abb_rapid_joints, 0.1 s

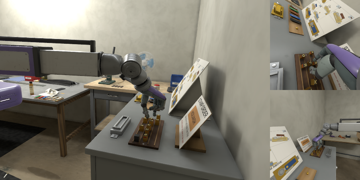R joints -16 90 168 24 -60 -41, 741 279 1003, 0 0 -100, 63 78 0, 6, tips 15 30 122, 15 66 123, 6 37 87, -9 31 79, -18 32 71. Torso joints 706. Base. Camera 870 -349 1260, -30 92 -24, 95 32 4
MoveAbsJ [-16.2,90.2,168.1,23.5,-60.3,-41.4], vmax, fine, tool0;
g_MoveTo 6.4;
Set_thumb [14.9,29.8,121.6];
Set_index [15.2,65.7,122.7];
Set_middle [6.1,36.5,86.8];
Set_ring [-8.7,31.4,78.6];
Set_little [-18.2,32.3,70.6];
Set_torso [705.7];
Set_base [0.0,0.0,0.0];

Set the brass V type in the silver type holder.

MoveAbsJ [-16.4,90.1,168.8,23.5,-60.1,-41.2], vmax, fine, tool0;
g_MoveTo 6.0;
Set_thumb [15.0,29.5,121.7];
Set_index [15.2,64.9,122.0];
Set_middle [6.1,36.8,86.7];
Set_ring [-8.8,31.8,78.2];
Set_little [-18.3,32.9,70.3];
Set_base [0.1,0.0,0.0];
